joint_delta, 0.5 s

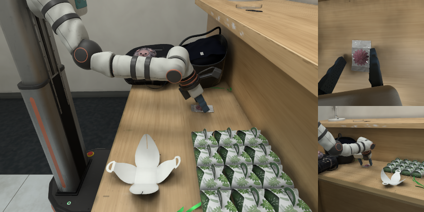R joints 25 18 62 -152 61 -25, 565 -217 22, 48 11 -87, 23 -97 0, 69. Torso joints 826. Camera 434 -869 409, -4 86 -50, 100 3 -3

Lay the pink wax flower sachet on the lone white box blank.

R496490505494505502467
